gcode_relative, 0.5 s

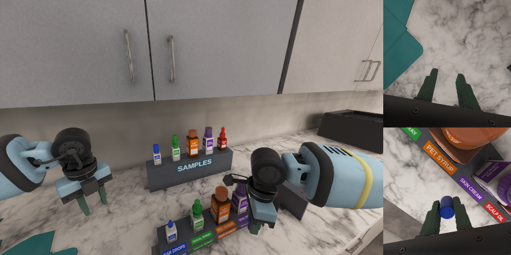R 457 -182 71, 0 0 -100, 98 -21 0, 23. L 482 292 118, 1 0 -100, 78 -62 1, 34. Base. Camera 198 0 473, 94 0 -34, 0 -100 0

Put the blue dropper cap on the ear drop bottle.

T1 G91 G1 X-1.5 Y80.6 Z77.0 A-0.1 B0.0 C36.0 S17.9
